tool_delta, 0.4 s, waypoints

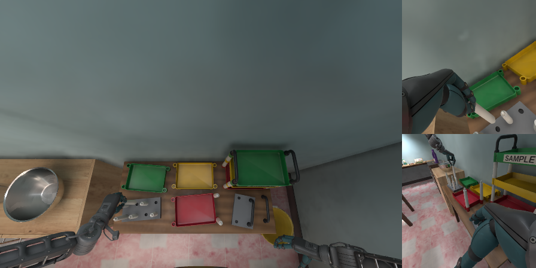R 380 864 -238, -36 78 -50, -71 11 69, 96, tips 15 -12 123, 21 106 124, 4 106 125, -13 107 122. L -367 833 -22, 0 100 0, -1 0 -100, 1, tips 15 -40 125, 24 -55 126, 6 -57 125, -10 -40 59. Base. Head 0 69. Camera 1078, 0 93 36, 100 0 0

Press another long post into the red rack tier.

R500500500500500500500t500500500i500500500m500500500r500500500 L574449476502500500499t501488496i498508497m500505498r500499498 B500500500 E499500
